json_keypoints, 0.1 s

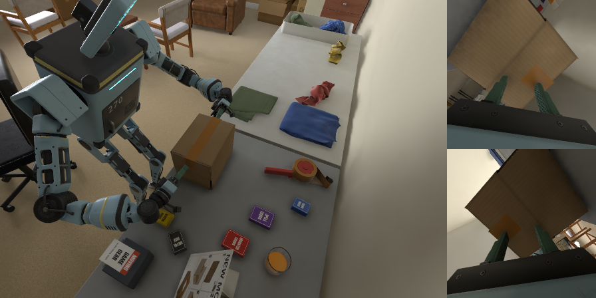R 487 -178 135, 11 99 -6, -49 0 -87, 56. L 498 139 140, 8 -100 -4, 50 0 87, 57. Base. Camera 806 -591 905, -21 59 -78, 93 36 3
{"right": {"points": [473.5, -296.7, 142.6, 505.8, -177.9, 168.6, 468.9, -177.6, 102.3]}, "left": {"points": [488.9, 258.1, 144.4, 517.3, 138.7, 173.0, 479.0, 138.3, 106.4]}, "base": [0.0, 0.0, 0.000]}

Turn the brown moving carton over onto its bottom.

{"right": {"points": [472.9, -286.4, 142.4, 505.1, -167.5, 168.2, 468.2, -167.3, 102.0]}, "left": {"points": [488.9, 247.6, 143.9, 517.5, 128.3, 172.5, 479.1, 127.9, 105.9]}, "base": [0.1, 0.0, 0.000]}
